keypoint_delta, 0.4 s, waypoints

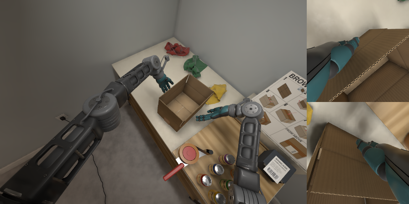R 282 614 317, -72 14 68, -17 92 -36, 26, tips 56 103 75, 27 143 97, 6 146 110, -18 145 97. L 130 612 396, 71 34 -62, 7 -90 -42, 28, tips 55 -104 74, 27 -144 97, 4 -150 106, -17 -143 99. Base. Head 10 62. Camera 1597, 0 88 47, 100 0 0

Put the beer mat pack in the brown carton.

R505478494500496502499504499t501500500i500500500m499507492r500501500 L493477506500495499500504502t501500500i500499498m501497497r500499499 B500500500
